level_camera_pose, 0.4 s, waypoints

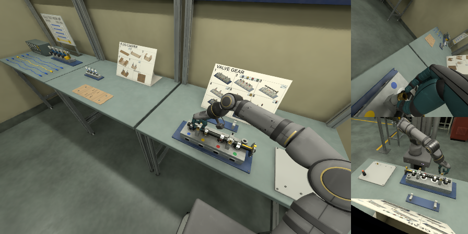R 113 488 413, 1 100 0, -89 1 46, 11, tips 12 23 104, 13 56 105, 6 37 58. Base. Camera 596, 0 71 71, 100 0 0
R528622353501600500411501546011t500500500i500500500m500500500 B500500500

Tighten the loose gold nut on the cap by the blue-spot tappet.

R528622353500600500400500495002t500505500i500493500m499500504
